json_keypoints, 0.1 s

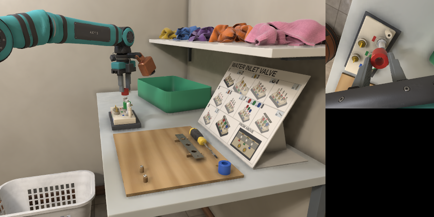R 808 344 143, 0 -1 -100, 93 37 0, 33. Camera 323 -680 376, 54 80 -28, 83 -56 -1
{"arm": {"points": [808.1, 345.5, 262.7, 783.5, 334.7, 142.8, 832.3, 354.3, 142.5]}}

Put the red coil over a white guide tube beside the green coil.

{"arm": {"points": [813.7, 352.5, 255.9, 793.3, 344.6, 136.0, 833.2, 360.1, 135.8]}}
